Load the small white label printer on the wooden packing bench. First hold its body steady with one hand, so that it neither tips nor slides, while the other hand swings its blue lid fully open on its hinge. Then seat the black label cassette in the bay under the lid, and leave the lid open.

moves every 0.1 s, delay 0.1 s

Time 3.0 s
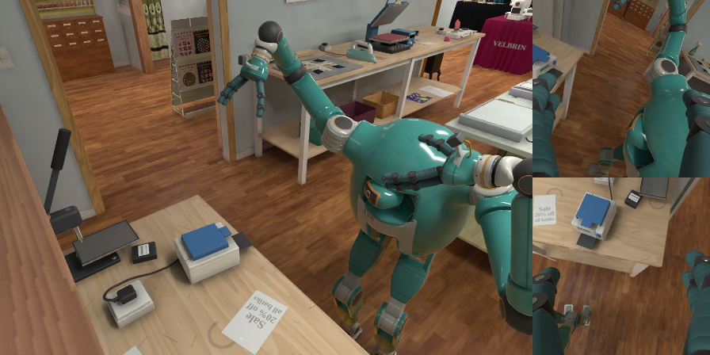C533 R480599497461580454420496560126t500425646i512574647m488574647e528598578 L578596412440528575566465566126t500575645i512426647m488426647e630651355

hold
Lt500502499i500498499m500498499
Lt500510494i500490495m500490495
Lt500519488i500480489m500480489
R500500500 Lt500523483i500475484m500475484
Lt500518485i500480486m500480486
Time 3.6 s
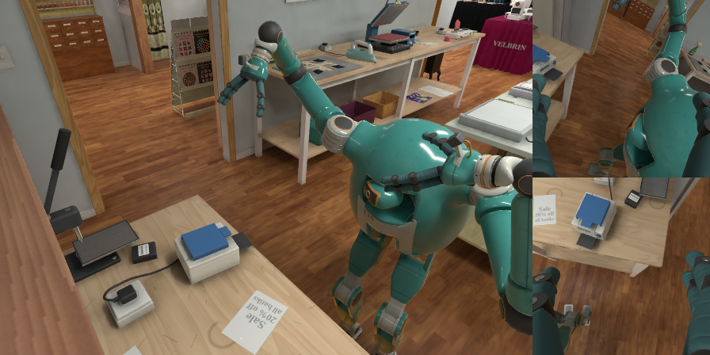C533 R480599497461580454420496560126t500425646i512574647m488574647e528598578 L578596412440528575566465566126t500591635i512409638m488409638e630651355

Lt500511490
hold
hold
Rt500501500i500499500m500499500 L499501500t500499501i500501500m500501500
R499503498500499500500t500509500i500491500m500491500 L494504502499498499500t500495504i500506503m500506503
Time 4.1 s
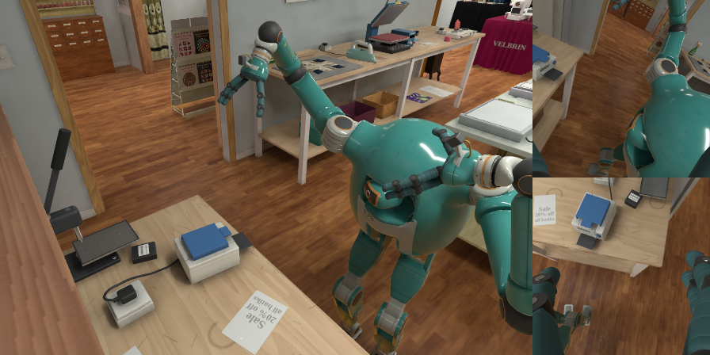C533 R480599497461580454420496560126t500425646i512574647m488574647e528598578 L578596412440528575566465566126t500602626i512398629m488398629e630651355

R497506496t500512500i500488500m500488500 L487509505498495498500i500505503m500505503
R494511492499498500500t500511500i500489500m500489500 L476517509496491497500t500497502i500501501m500501501
R491516489498496500500t500508499i500490499m500490499 L467524512494488495500t500492506i500505504m500505504
R489520486498495500500t500507500i500489500m500489500 L462526514493487494500t500499501i500502502m500502502
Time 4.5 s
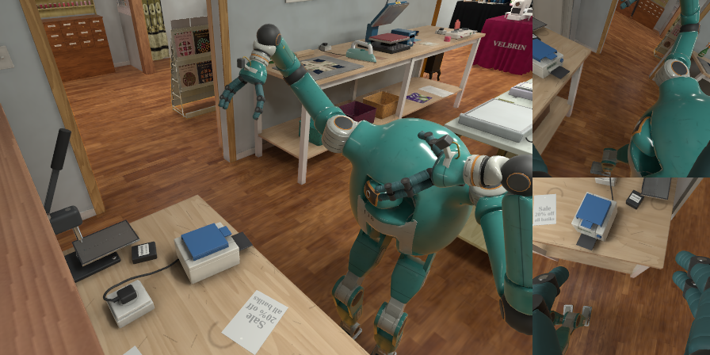C533 R478602495462580453419496559109t500436646i512562647m488562647e527599578 L571600414436532570560465572126t500598629i512403632m488403632e630651355

R488523483498494501500t500506500i500491500m500491500 L461527515493486494500t500495504i500506504m500506504
R487526482498494501500t500506500i500495500m500495500 L460528515493485494500t500502498i500499498m500499498
R487526482497494500500t500503500i500500499m500500499 L460528515492485495500t500502499i500498498m500498498
R487525482497494500500t500503501i500495500m500495500 L459528515492486495500e471486508
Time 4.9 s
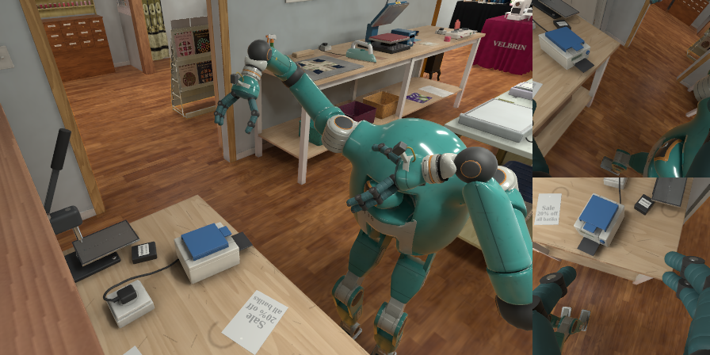C533 R473612488466578448414497552091t500444646i512552647m488552647e525600578 L554613419427545551540468586126t500594632i512407635m488407635e625646355

R487525482498494501500t500499500i500499500m500499500 L459528516493486494500e465487512
R486526482498494501500t500501499i500498500m500498500 L459528516493485494500e463486514
R486526482498494501500t500511499i500492500m500492500 L459528515493485495500e461486518
R486525482497495501500t500503500i500501500m500501500 L459528515493485494500e459488522
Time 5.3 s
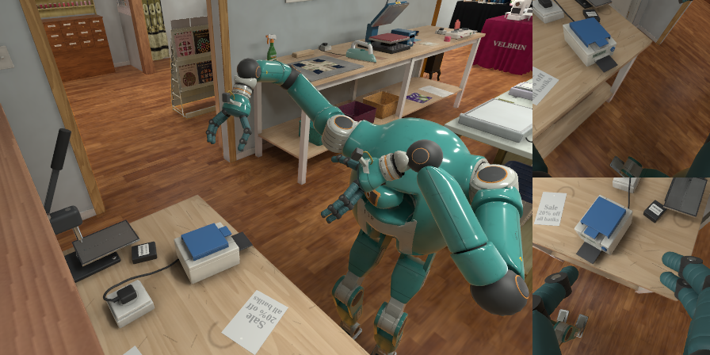C533 R468623480471576442410499543087t500445646i512550647m488550647e521601576 L536626426423557529519476595126t500597631i512404633m488404633e611640360

R487525482497495500500t500501500 L459528516493485494500e459489527
R487525482498494500500 L458528516492486494500
R487525482498494501500 L458529516492486494500
R487526482498494501500 L459529515493485494500
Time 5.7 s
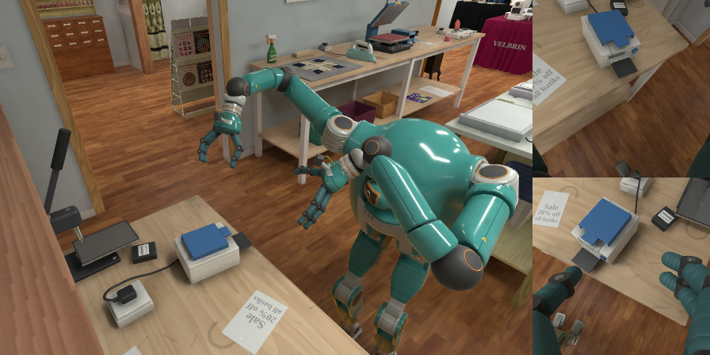C533 R461636471476574436406499534084t500449646i512550647m488550647e514602571 L515640432426567503493488599126t500597631i512404633m488404633e590633375

R487525482497494500500 L459529516493485495500
R487525482497494500500 L458529516492485495500
R487525482498494501500 L458529516492486494500
R488522484498495501500 L459529515493486494500
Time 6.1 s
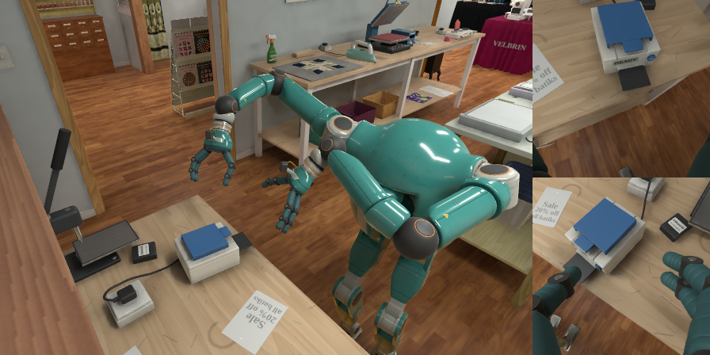C533 R456646464482571432404500526085t500449646i512550647m488550647e508604567 L500651438433572482473499596126t500597631i512404633m488404633e579631390

R491518487498496500500 L462527514494487495500
R494512492 L472520511495490496500
R496507495499499501500 L483513507497494498500
L492506504499497499500
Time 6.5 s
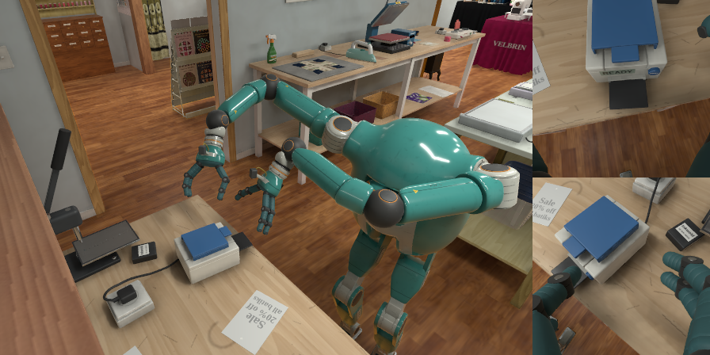C533 R452654458486570430402500520085t500449646i512550647m488550647e502606561 L483663443445574462455511589126t500597631i512404633m488404633e568629415

hold
L500500500
hold
L499501499t500495504i500504502m500504502
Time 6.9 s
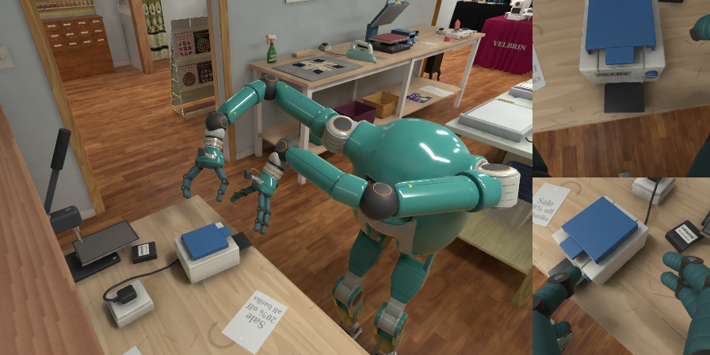C533 R452655457485569429402500520085t500449646i512550647m488550647e502606561 L482664444446574461454512588126t500597631i512404633m488404633e568629417

R500502498 L495506497t500494505i500505503m500505503
R501504497 L490513494t500494505i500505503m500505503
R501506496 L484521490t500494504i500505503m500505503
R501508495 L481526487t500494505i500505504m500505504
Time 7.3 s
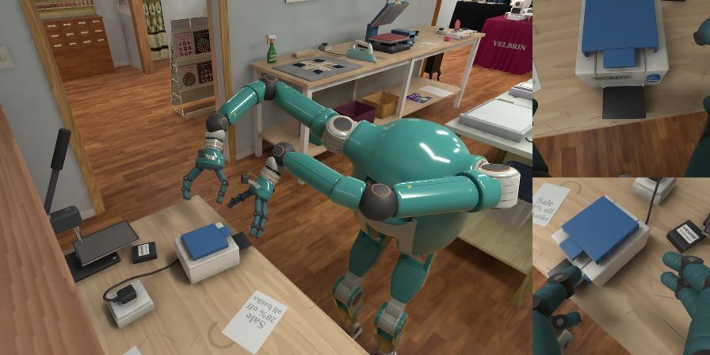C533 R452656456485569429402500520085t500449646i512550647m488550647e501606560 L478669441446574461454512588126t500590636i512409636m488409636e568631418

R501509494 L481525487t500494504i500505504m500505504
R501508494 L483522489t500495503i500504503m500504503
R501508494 L488516491t500493504i500506504m500506504e499503508
R501509494 L492511494t500495503i500506504m500506504
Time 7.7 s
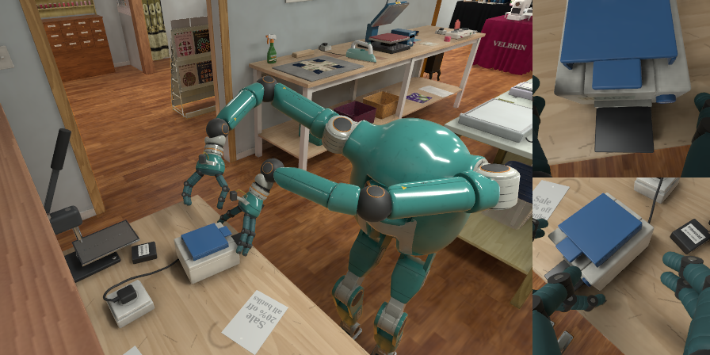C533 R452660454485569429402500520085t500449646i512550647m488550647e500607559 L471679436446574461454512588126t500583640i512415640m488415640e567635423

R501508494 L496505497
R501508494 Lt500497502i500505503m500505503
R502509494 L500500500i500506503m500506503
R502509494 Lt500497502i500505503m500505503
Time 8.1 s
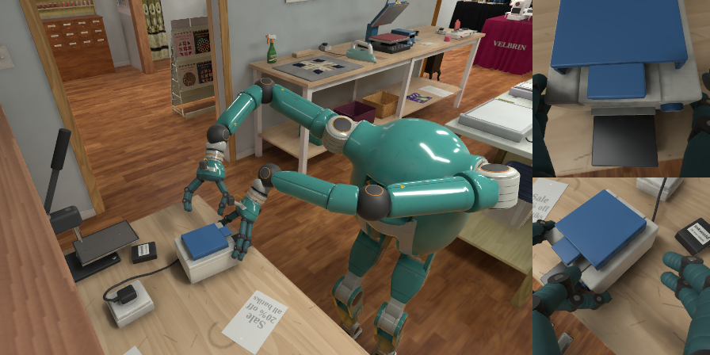C533 R453664451485569429402500520085t500449646i512550647m488550647e498608557 L470681435445574461454512588126t500579643i512421644m488421644e567635423

R501508494 Lt500497502i500505503m500505503
R500508494 Lt500497502i500499500m500504502
R500508494 Lt500498500m500505501
R501508494501501500500 Lt500501499m500505500
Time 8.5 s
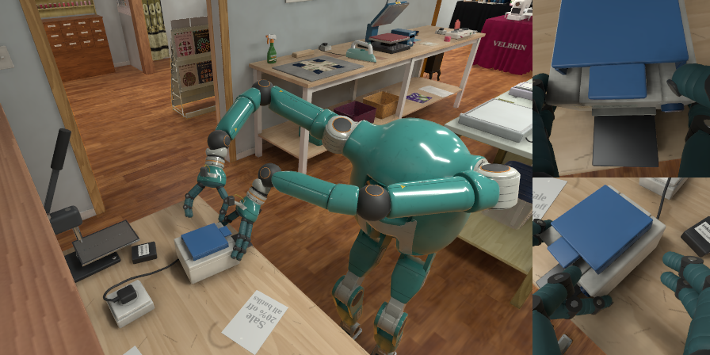C533 R453667448485569429402500520085t500449646i512550647m488550647e496609554 L470680435445574461454512588126t500577645i512421644m488426646e567635423

R501507496 Lt500499500i500504501m500501500
R501505497500500500500 Lt500489504i500512505m500506503
Lt500478507i500519506m500515505
Lt500471507i500523507m500523506
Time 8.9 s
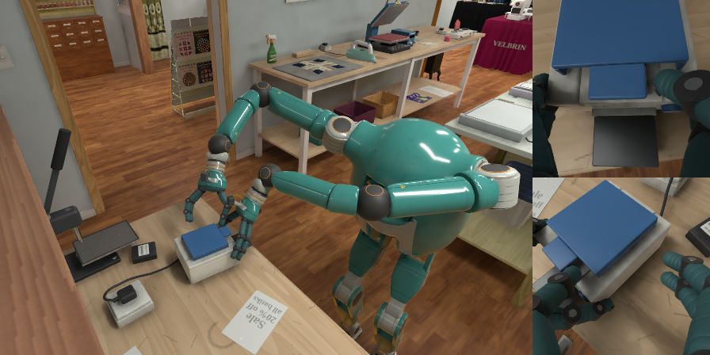C533 R454669447485569430402500521085t500449646i512550647m488550647e495610553 L470680435445574461454512588126t500575645i512424645m488428647e567635423

Lm500523505
Lt500471506i500524506m500524504
R499501499
R498504498
R498507497
R498506493
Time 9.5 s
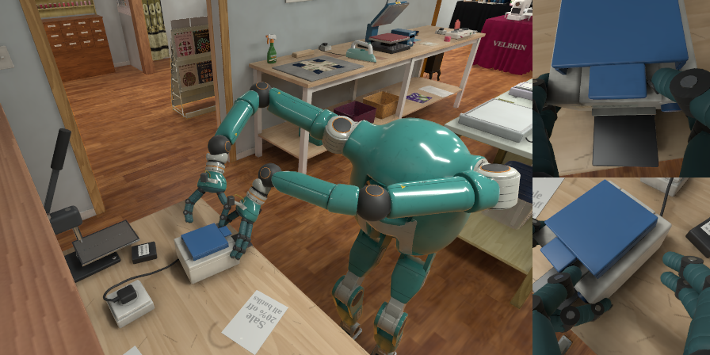C533 R453671446485569430402500521085t500449646i512550647m488550647e494610552 L470680435445574461454512588126t500573646i512427646m488431647e567635423

R498503490
R498500491
R498498492
R498494493
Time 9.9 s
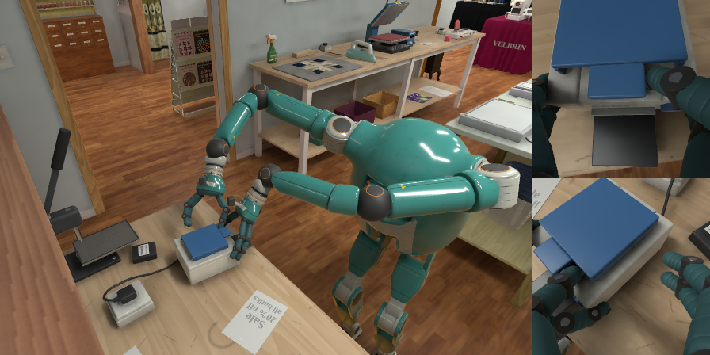C533 R453672444486570430402500520085t500449645i512550647m488550647e493611551 L470680434445574461454512588126t500573646i512426646m488430647e567635423

R498489494t500499500
R495484493
R491481492t500498500
R486483495502501499500
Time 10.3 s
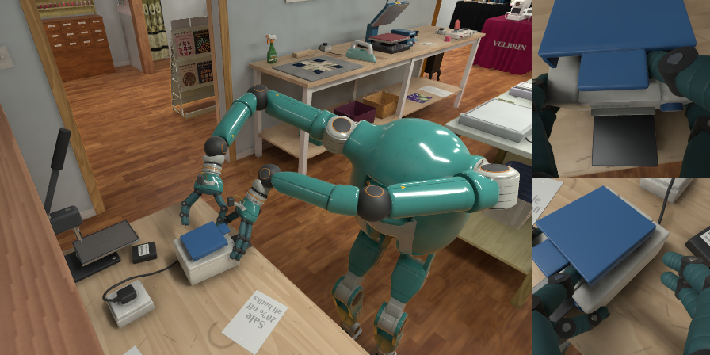C533 R451667442485569430402500520085t500448645i512550647m488550647e492611549 L469680434445574461453512588126t500573646i512426646m488430647e567635423

R481478494503501499500
R479477491505501499500
R479479489507501498500e490499475
R478481488507501498500e489497469
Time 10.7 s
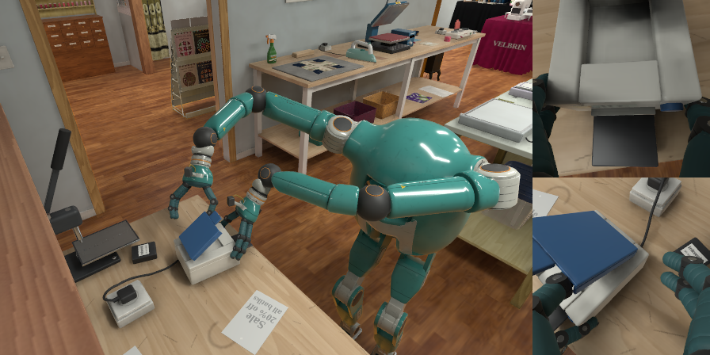C533 R444659439486573433402500520087t500447645i512550647m488550647e490611544 L470680435445574461453512588126t500573646i512426646m488430647e567635423

R477482487507500499500t500502501
R475487486507500499500
R474491485506500499500
R477495486t500503500
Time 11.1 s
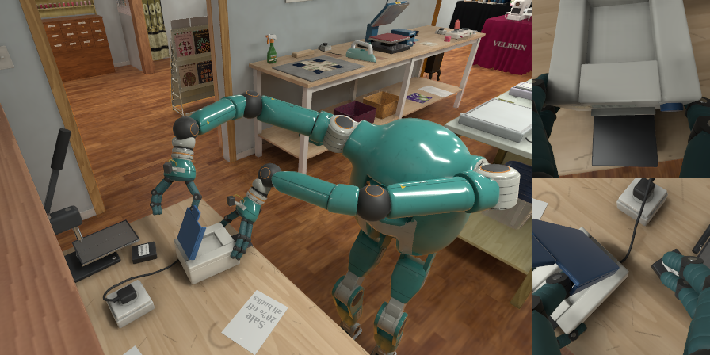C533 R434652434488580441402500521087t500447646i512550647m488550647e485611529 L470680435445574461453512588126t500573646i512426646m488430647e567635423

R480498489 Lt500473506i500523507m500525505
R485500492
R490501494
R495500497
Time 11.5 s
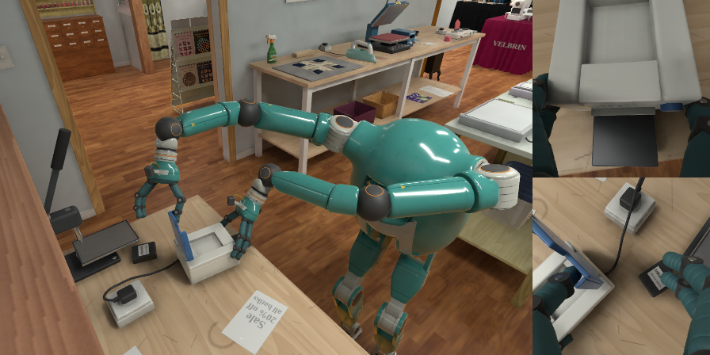C533 R426651429489582444402500520084t500449646i512550647m488550647e483612516 L470680435445574461453512588126t500573646i512426646m488430647e567635423

R498500499
hold
hold
R504499505500503500500t500499500i500502500m500502500 Lt500480505i500518505m500518504
R508498511501506500500t500498500 Lt500493502i500506502m500506502
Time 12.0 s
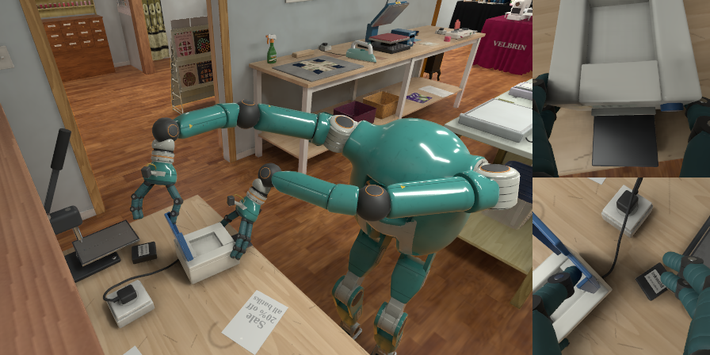C533 R424651428488582444402500520084t500449646i512550647m488550647e483613515 L470680435445574461453512588126t500573646i512426646m488430647e567635423

R513496519501511500500 Lt500501500i500499500m500499500
R515497525501515499500 Lt500502500i500498500m500498500
R508501526500516499500 Lt500502500i500497499m500497500
R498507524500517499500 L500499500t500502499i500497499m500496499
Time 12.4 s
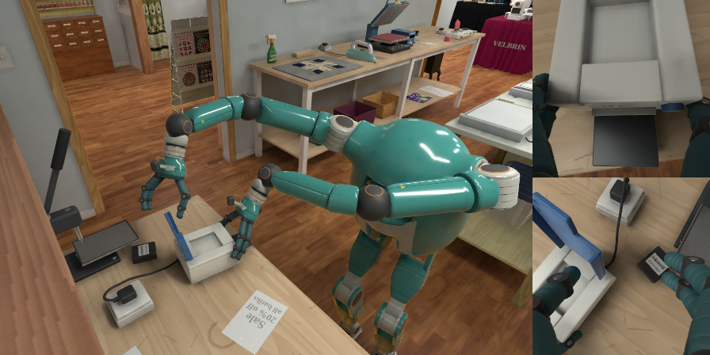C533 R430649437478582448408500538088t500447646i512552647m488552647e486609530 L470680435445574461454512588126t500577644i512423645m488428646e567635423

R490511521501518499500 L503495503t500511493i500490493m500486492
R485512519501518499500 L509488506t500516489i500486490m500485491
R484515515501517499500 L515480509t500511493i500491494m500488493
R485517511501517499500e499499496 L520475509t500504497i500496497
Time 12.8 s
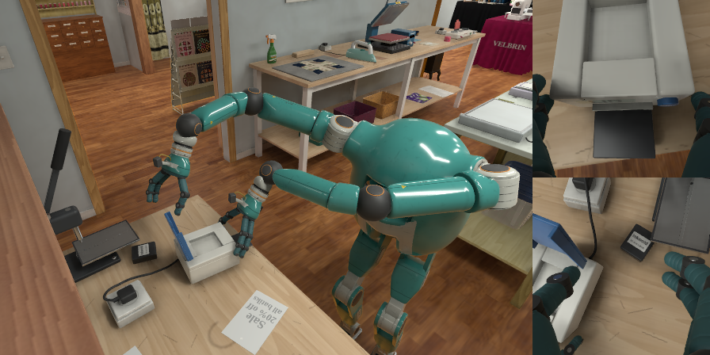C533 R425653445467583454419501559088t500447646i512552647m488552647e487609534 L471678437445574461454512588126t500585639i512415640m488418641e567634422

R486521503501518500500 L525474501501501500500i500501501
R487523496501518500500 L530475489502502500500
R489528488502518500500 L532481474503502500500
R489531482501517500500 L532486464504502500500
